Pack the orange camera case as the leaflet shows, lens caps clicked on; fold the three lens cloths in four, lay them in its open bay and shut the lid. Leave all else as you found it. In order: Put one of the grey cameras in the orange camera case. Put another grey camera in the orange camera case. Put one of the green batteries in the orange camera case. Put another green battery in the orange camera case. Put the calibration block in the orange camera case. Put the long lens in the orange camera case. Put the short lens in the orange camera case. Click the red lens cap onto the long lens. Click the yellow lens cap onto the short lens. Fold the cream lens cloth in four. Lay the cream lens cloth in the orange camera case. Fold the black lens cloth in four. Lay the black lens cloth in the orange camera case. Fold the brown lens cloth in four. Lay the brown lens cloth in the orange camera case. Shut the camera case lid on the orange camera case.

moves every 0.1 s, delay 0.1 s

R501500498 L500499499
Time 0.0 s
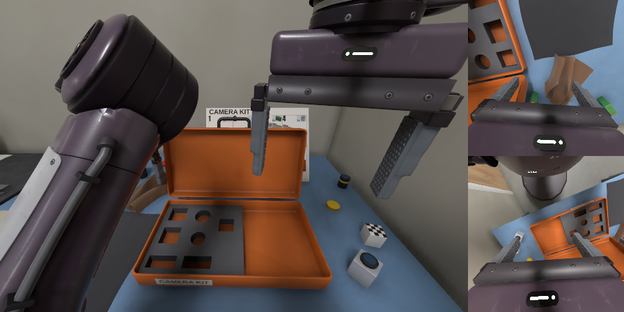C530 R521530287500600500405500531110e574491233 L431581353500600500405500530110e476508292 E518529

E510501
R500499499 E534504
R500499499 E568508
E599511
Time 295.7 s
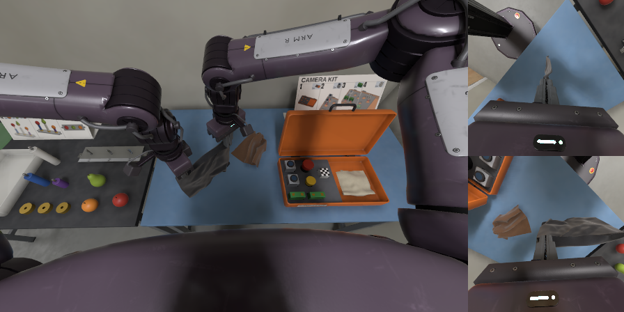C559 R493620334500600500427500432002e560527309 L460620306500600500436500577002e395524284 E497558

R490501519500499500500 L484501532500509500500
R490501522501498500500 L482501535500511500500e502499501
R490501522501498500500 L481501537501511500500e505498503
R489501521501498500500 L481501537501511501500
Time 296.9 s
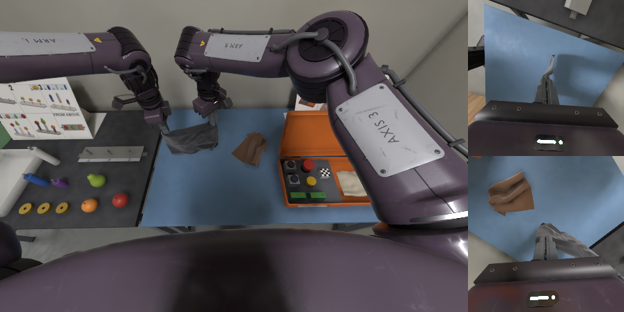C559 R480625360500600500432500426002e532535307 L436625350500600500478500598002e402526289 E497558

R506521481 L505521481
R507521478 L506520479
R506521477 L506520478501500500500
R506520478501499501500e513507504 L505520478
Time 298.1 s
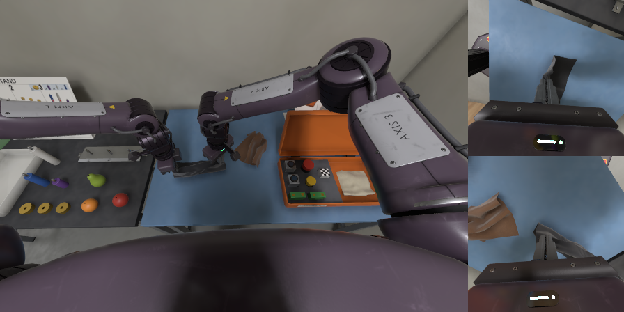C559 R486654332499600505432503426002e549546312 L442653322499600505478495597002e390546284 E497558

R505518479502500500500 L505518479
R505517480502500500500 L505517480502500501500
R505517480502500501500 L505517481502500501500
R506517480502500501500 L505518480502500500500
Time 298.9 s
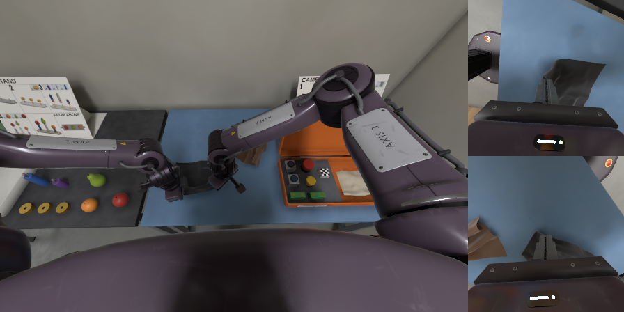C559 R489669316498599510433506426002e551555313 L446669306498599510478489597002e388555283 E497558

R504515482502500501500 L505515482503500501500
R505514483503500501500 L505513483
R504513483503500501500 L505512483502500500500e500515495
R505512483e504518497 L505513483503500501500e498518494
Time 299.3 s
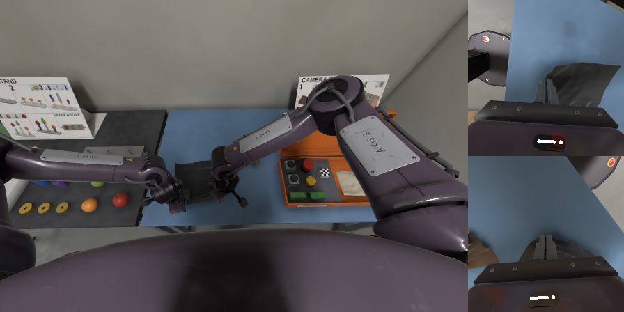C559 R491677307496599515432508427002e550561312 L448676298497599514478486597002e388564281 E497558

R504511483502500500500e506519497 L504512483503500501500e500516495
R505511483502500501500e505518496 L504510483
R505508484e506514497 L504507485501500500500
R504504487501500500500e505513497 L504504488
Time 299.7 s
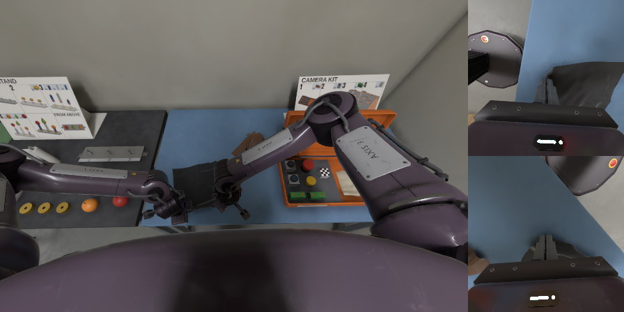C559 R493681301496599516432509427002e552568311 L449681291496599517478483596002e389569280 E497558

R502501493 L503501492
L501500496
hold
hold
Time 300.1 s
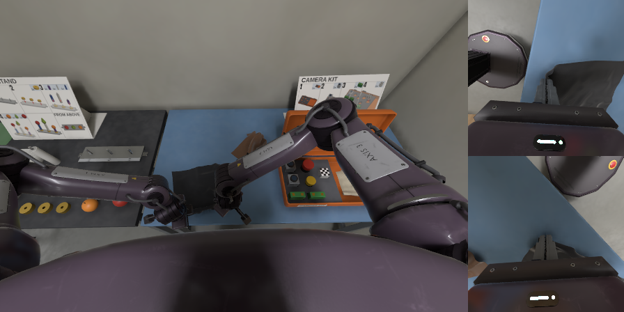C559 R493682299496598517432510427002e553571310 L450682289496598517478482596002e388570280 E497558

R501499499
hold
R501499499500500500514 L501499499500500500514
hold
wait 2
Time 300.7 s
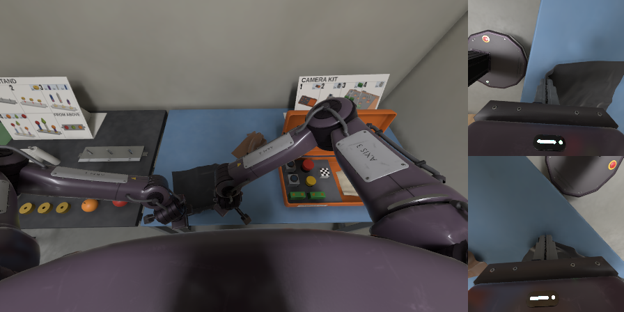C559 R493682299496598517432510427002e553571310 L450682289496598517478483596011e388570280 E497558

R501500499
hold
hold
hold
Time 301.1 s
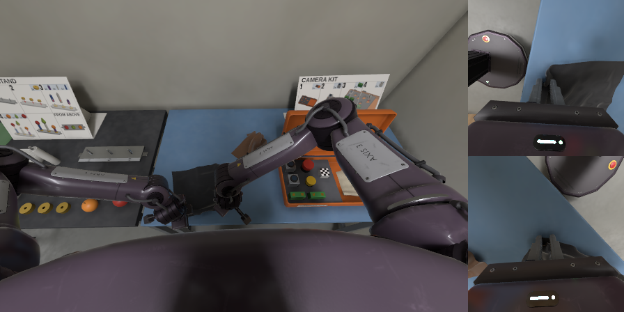C559 R493682299496598517432510427016e553571310 L450682289496598517478483596016e388570280 E497558

R502492498 L500492498
R504485498 L500485496
R506482498 L499482495
R506482498500499500503 L498482496500500500503
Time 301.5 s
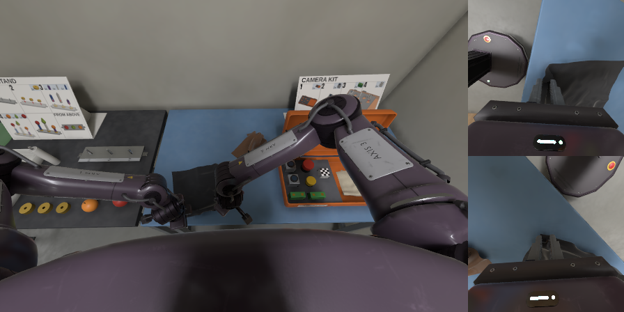C559 R494678298496598517432510427016e554569311 L449677288496599517478483596016e387568279 E497558

R506485501499496500500 L496486500
R507489504499492499507 L494490503499500500506
R508491507498488498500 L491492507498500500500
R509492510498486498507e508484502 L489493510497500500504
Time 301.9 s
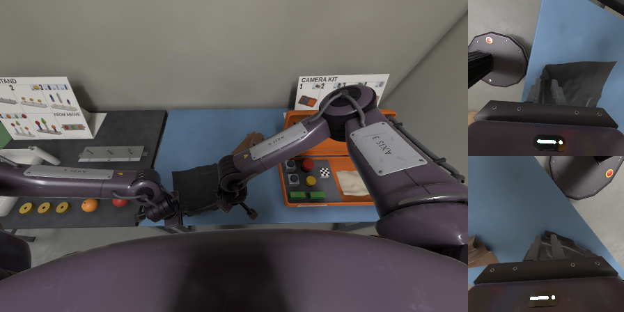C559 R497672300496599515440510421023e558564312 L447672289497599516478484596022e384565276 E497558

R510491511498485498500e509482502 L487493511497500500500
R510491511497484498504e510484501 L487492511497500499504
R510491511497484498500e511485501 L487492511497500499500
R510491511498484498504e508486500 L487492510497500500504
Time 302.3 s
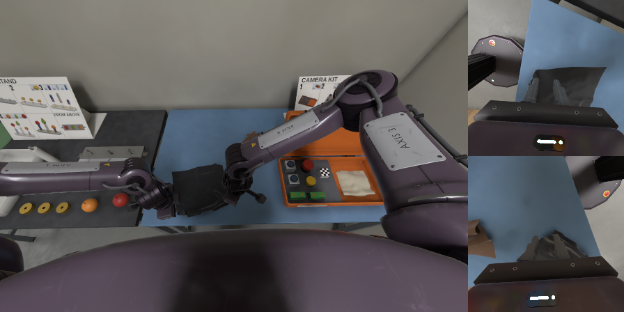C559 R501668305496599510460508409031e562557313 L441669294498599511478489597030e380560272 E497558

R511491511498484498500e508484501 L487492511497500500500
R511491511497484498504 L488493511497500500504
R511491511497484498500 L488492510497500499500
R511491511498484498504 L487492511497500499504
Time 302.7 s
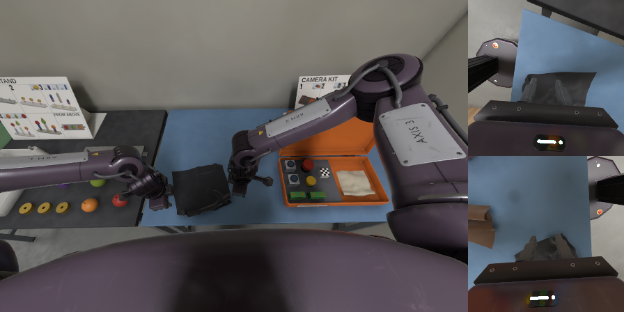C559 R505664310497600505485505401039e566550313 L435666299499600506478494597038e378557269 E497558

R510491511498485498500 L487492511497500500500
R510492510498486498500 L488493510498500500503
R509493509498487499500e505494499 L490493509498500500500
R508494507498489499503e504497499 L492494506498500500500
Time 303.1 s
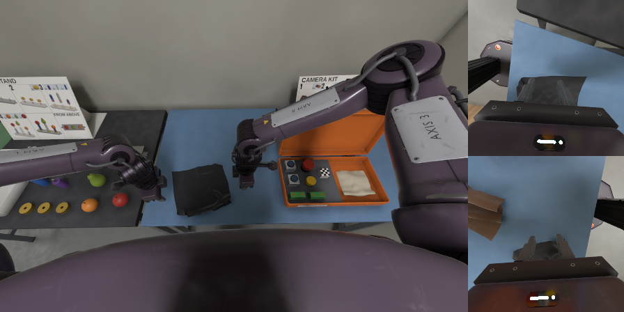C559 R510660316499600501510501401043e569545312 L428662305500600502478498598045e377555267 E497558

R506495505499493499500 L495496504
R504497503500496499500 L497498503499500500500
R502498500 L499498501
R502499499500499500500
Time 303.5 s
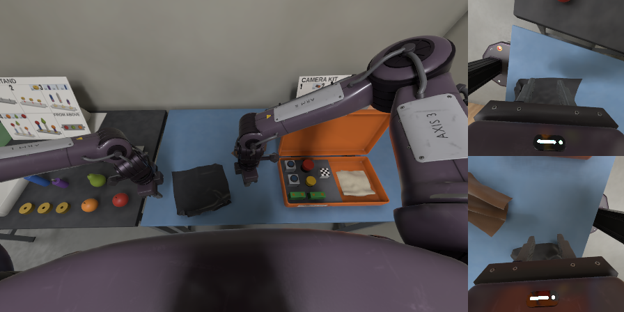C559 R511659318500600500518500402046e570543312 L426661306500600500478500598045e377554266 E497558

hold
hold
hold
hold
R494504500 L504503500
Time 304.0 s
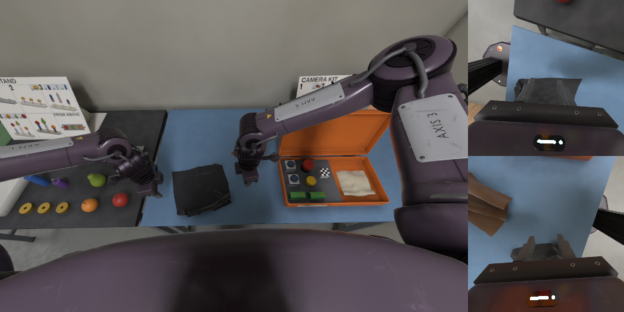C559 R511659318500600500519500402046e570543312 L426661306500600500478500598045e377554266 E497558

R486508500 L508506501e506502511
R479512501500499500500 L512510502e510502517
R473516503500498500497 L516513503500499500497
R468520503500498500500 L519515503
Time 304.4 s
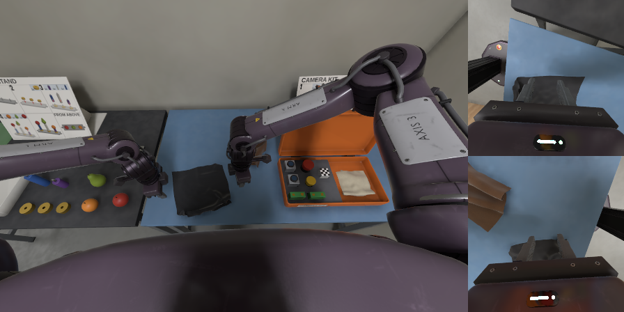C559 R502664319500600499520499402046e560549313 L431666308500600500478500598045e380555273 E497558

R466520502 L520517503
R471518501501498501500 L518516502
R478516501 L514513502
R487513500e481509497 L510511501501500500500
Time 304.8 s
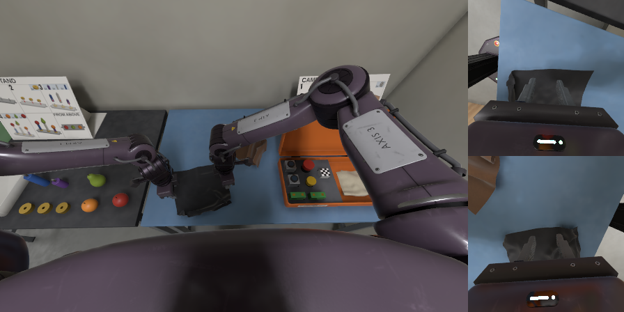C559 R490672320500600500522500403043e550555312 L438672309500600500478500597042e385559278 E497558

R493511500e486506497 L506510500
R497511500e490510498 L503510499
R499511499500500500500 L502511499
R500511499 L501512499
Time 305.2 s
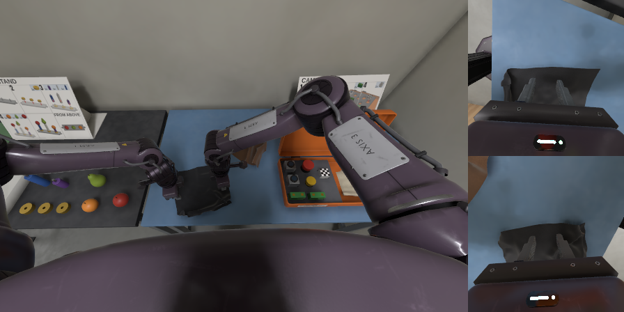C559 R487678320500600500523500403043e543559312 L440678309500600500477500597042e388562281 E497558

R501512499 L501511499
R501512500 L500511499
R501510499e500512497 L501510499
R501505499 L501505499
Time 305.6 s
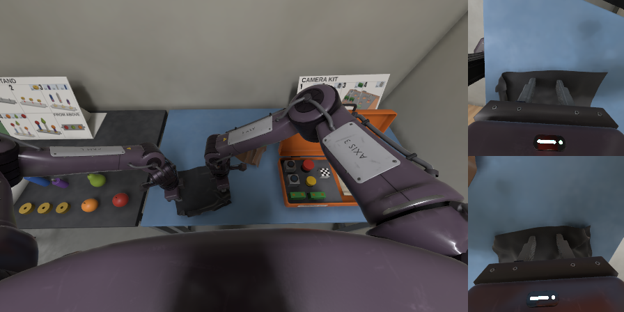C559 R486683320500600500523500403043e542564310 L440683309500600500477500597042e389565282 E497558

hold
hold
R502503499500500500495 L501502499500500500495
hold
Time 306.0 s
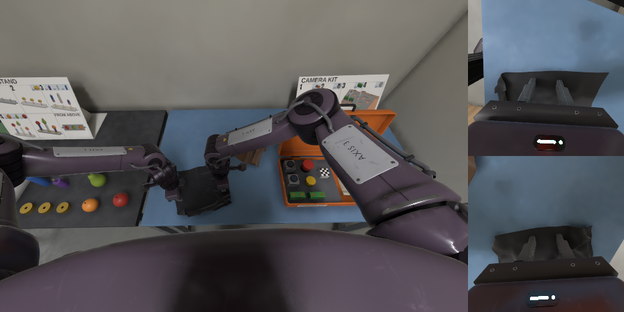C559 R486684321500600500523500403043e542566311 L440684310500600500478500597042e390566283 E497558

hold
L501502499500500500495
R502503499500500500505 L500502499500500500495
R502503499500500500505
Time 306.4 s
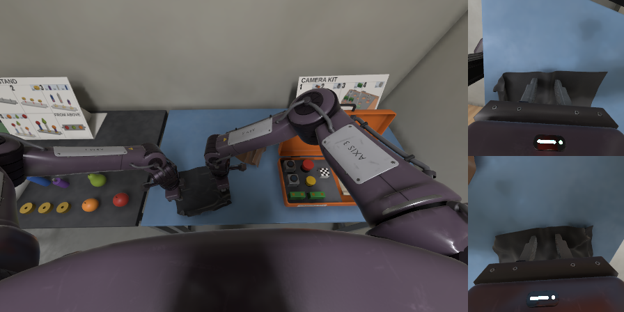C559 R486684321500600500523500403037e542565311 L440684310500600500478500597033e390566283 E497558

R502503499500500500505 L500502499
hold
R502503499500500500505 L500502499501500500495
hold
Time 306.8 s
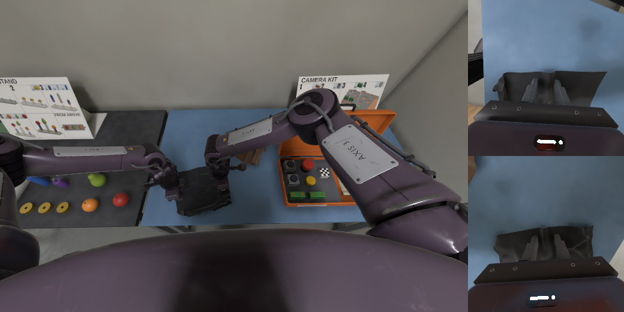C559 R486684321500600500523500403028e542566311 L440684310500600500478500597028e390566283 E497558

R502503499500500500507 L500502499500500500497
hold
hold
hold
R502503499500500500505 L500502499500500500495
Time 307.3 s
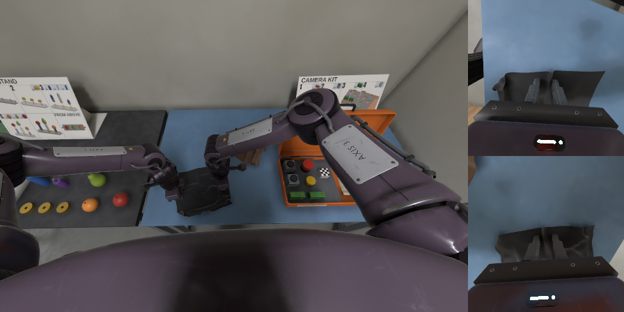C559 R486684321500600500523500403025e542566311 L440684310500600500478500597025e390566283 E497558

hold
R502503499500500500507 L500502499500500500497
hold
hold
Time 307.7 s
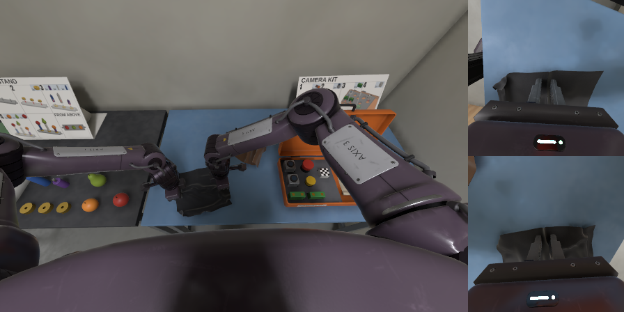C559 R486684321500600500523500403018e542565311 L440684310500600500478500597018e390566283 E497558

hold
R502503499500500500505 L500502499500499500495
hold
R502503499500500500507 L500502498500500500497
hold
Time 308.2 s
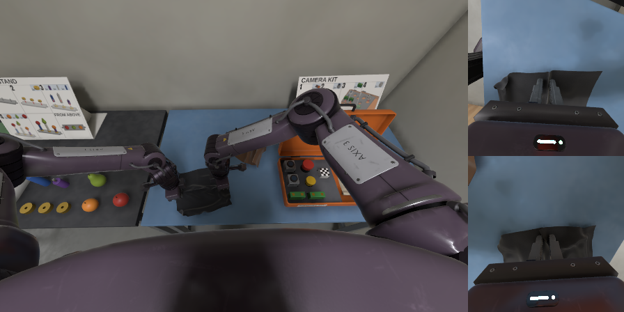C559 R486684321500600500523500403014e542565311 L440684310500600500477500597013e390566283 E497558

R502503499500500500490
R502503499500500500494
R502503499500500500497 L500502498500500500497
hold
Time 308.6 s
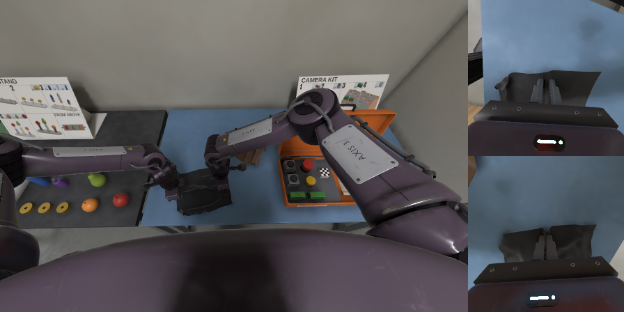C559 R486684321500600500523500403002e542565311 L440684310500600500477500597011e390566283 E497558

L500502498500500500497
R502503499500500500505
L500502498500500500497
hold
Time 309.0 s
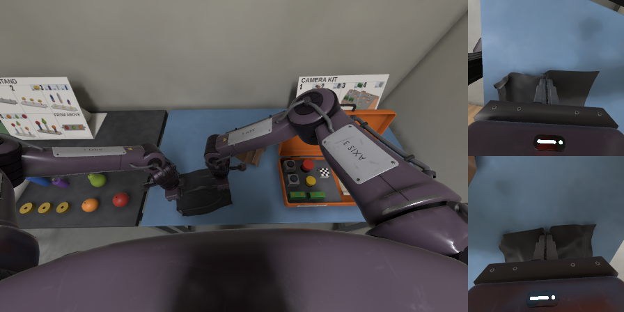C559 R486684321500600500523500403002e542565311 L440684310500600500477500597003e389566283 E497558

hold
L500502498500500501505
hold
hold
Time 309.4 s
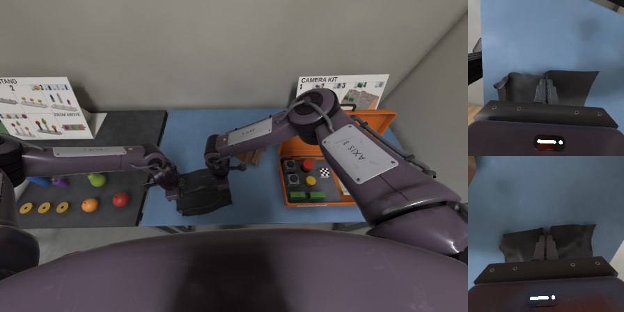C559 R486684321500600500523500403002e542565311 L440684310500600501477499597002e390566283 E497558

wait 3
R502496499e506503500 L500495498
R502488499500499500500e509501502 L501487498
R502479501 L502478499500499500500e495489498
R501472500500499500500 L502472498500498500500e495485498
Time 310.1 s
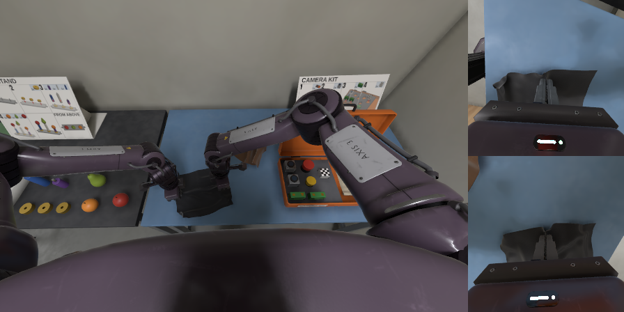C559 R486680320500600500523500403002e545563311 L440679309500600500477499597002e388563281 E497558

R501469500500499500500 L501469498
R502469500500498500500 L501469498500499500500
R501471503 L501471500
R499475506499498500500 L501475501499498500500
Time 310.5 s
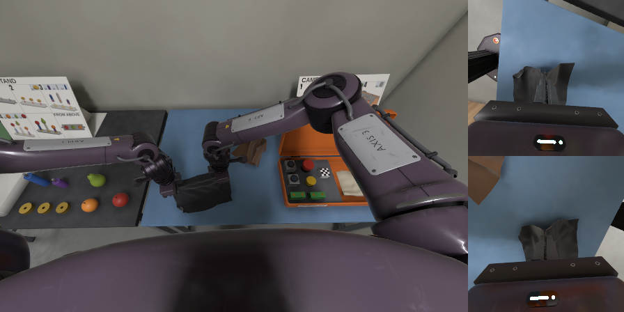C559 R487668321500600500525500403002e548557312 L440668309500600501475499597002e385558279 E497558

R496480511499494500500 L501480502499494500500
R493484516500490500500 L500484503500490500500
R490487520501488500500 L499488504500488500500
R489490522500488500500 L498490505500488500500
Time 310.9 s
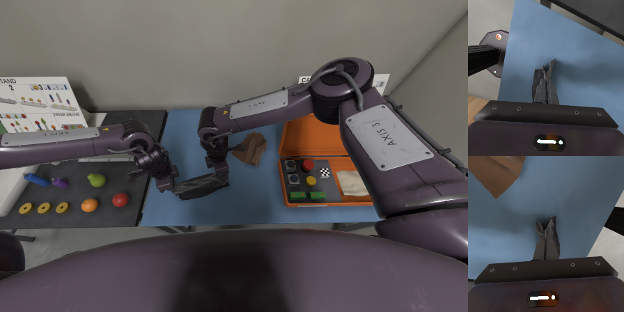C559 R484659326500600499534500406002e547551313 L440659311500600500467500594002e383554277 E497558

R489491523500488500500 L498491505500488501500
R489492523501488500500 L499491506500488501500
R490492523501488500500 L499491505500488500500e501494502
R490491522500488501500 L499491505500488500500
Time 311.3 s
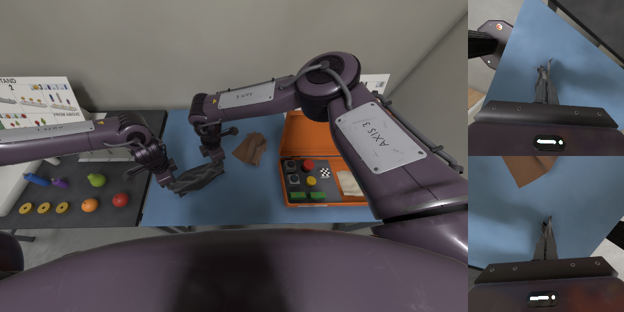C559 R479655337500600500551500414002e539549311 L439655313500600500449500586002e384553277 E497558

R490491520500489501500 L499492504500489500500
R491493517501491500500e480507493 L500494503500491500500
R494495512501493500500e485509494 L500495503500493500500
R497496507500495500500e487506496 L500496502500495500500
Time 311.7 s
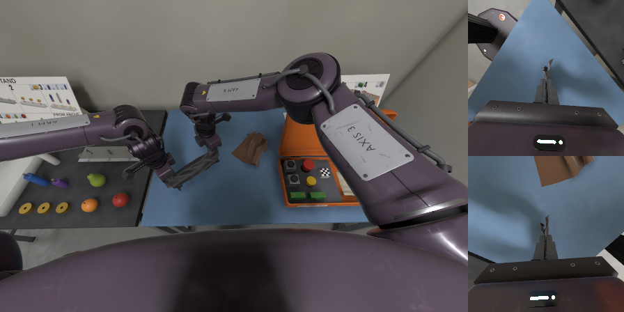C559 R474652347500600500566500424002e530550308 L438651316500600500435500576002e384551277 E497558

Re493505496
hold
hold
hold
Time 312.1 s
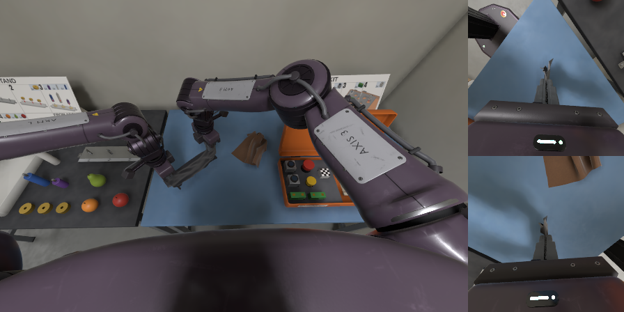C559 R473651349500600500568500427002e529551308 L438651316500600500432500574002e384551277 E497558

hold
hold
hold
hold
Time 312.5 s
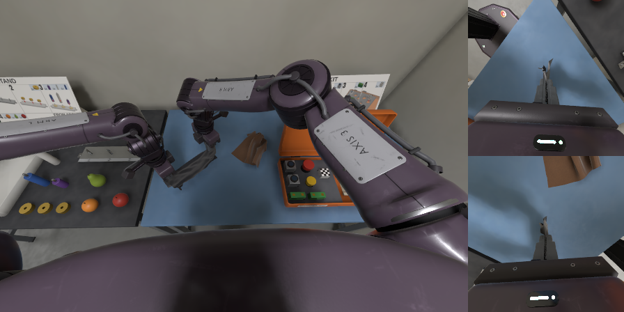C559 R473651349500600500568500427002e529551308 L438651316500600500432500574002e383551277 E497558

hold
hold
hold
hold
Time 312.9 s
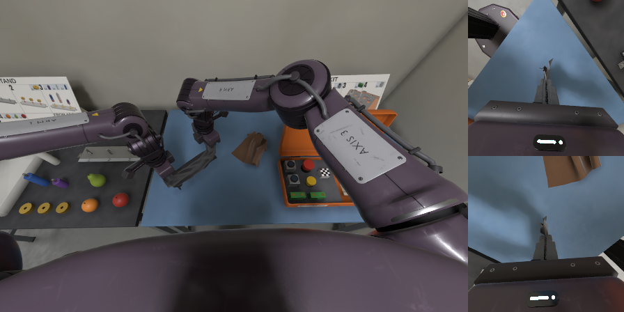C559 R473651349500600500568500426002e529551308 L438651316500600500432500574002e383551277 E497558

hold
hold
hold
hold
